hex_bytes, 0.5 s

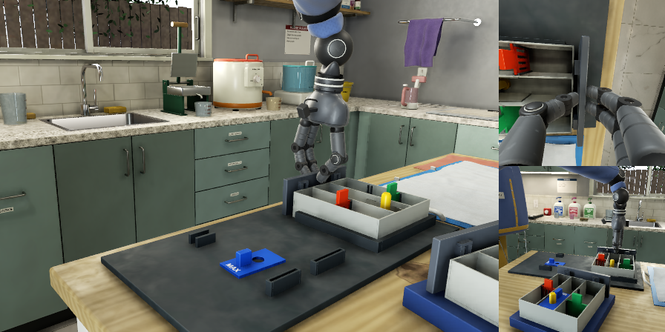R 153 241 912, -6 100 6, -65 -9 76, 7, tips 0 -15 176, 15 14 178, -15 14 178. Camera 333, 0 25 97, 100 -2 0

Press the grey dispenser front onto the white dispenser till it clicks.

7FE8077F5800800800DB880074781D8008BE81D8008A481D
